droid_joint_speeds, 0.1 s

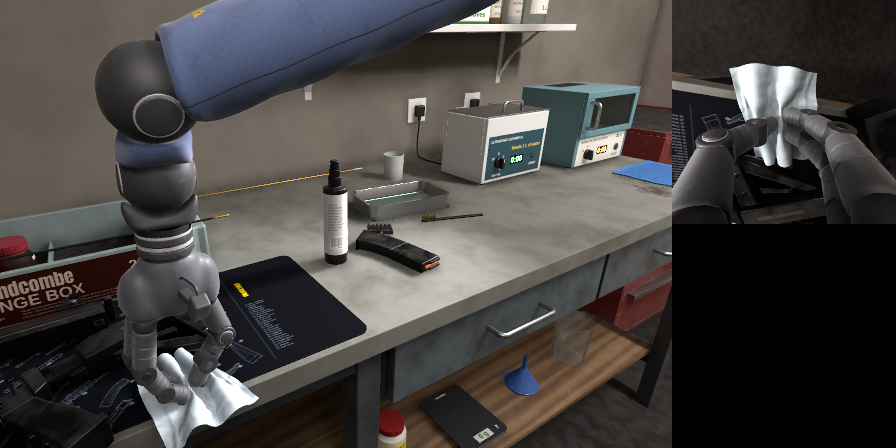R joints 96 -3 -122 55 -63 23 80, 948 119 26, 2 5 -100, 30 95 5, 6, tips 0 -19 175, 15 7 178, -15 11 179. Torso joints 778. Camera 539 364 419, 52 -76 -39, -83 -56 -1

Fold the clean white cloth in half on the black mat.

[0.00, 0.00, 0.00, 0.00, 0.00, 0.00, 0.00, 0.95, 0.000, 0.000, 0.000, 0.000, 0.025, -0.001, 0.000, -0.019, 0.004, 0.000]
